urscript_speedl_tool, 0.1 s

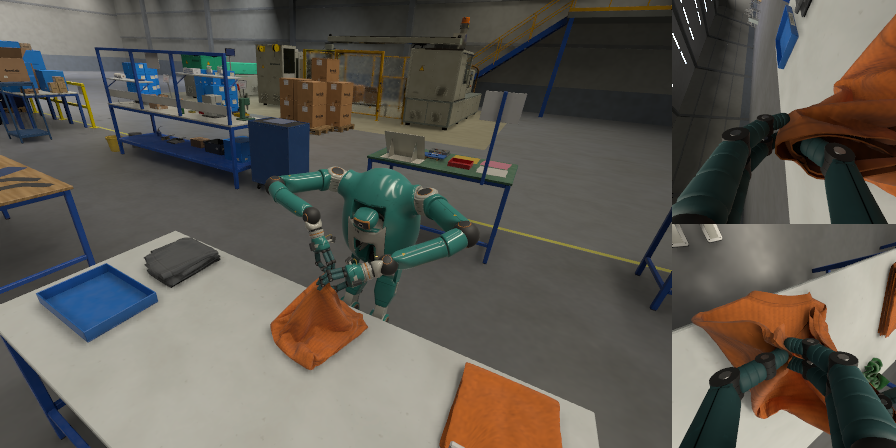R 1 753 1066, 31 88 -37, 63 -48 -62, 0, tips 0 -4 141, 12 8 145, -12 8 145. L -17 674 873, -94 30 -15, 27 94 21, 0, tips 0 7 146, 12 -2 147, -12 -3 147. Base. Camera 909, 2 45 89, 100 -5 0

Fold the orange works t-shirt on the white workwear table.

speedl(in_tool([0.006, 0.010, 0.008, 0.00, 0.00, 0.00]), a=5) # right
rq_move(255) # right
set_thumb([0.000, 0.000, 0.000]) # right
set_index([0.000, 0.000, 0.000]) # right
set_middle([0.000, 0.000, 0.000]) # right
speedl(in_tool([0.000, 0.000, 0.000, 0.00, 0.00, 0.00]), a=5) # left
rq_move(255) # left
set_thumb([0.000, 0.000, 0.000]) # left
set_index([0.000, 0.000, 0.000]) # left
set_middle([0.000, 0.000, 0.000]) # left
set_base([0.000, 0.000, 0.00])
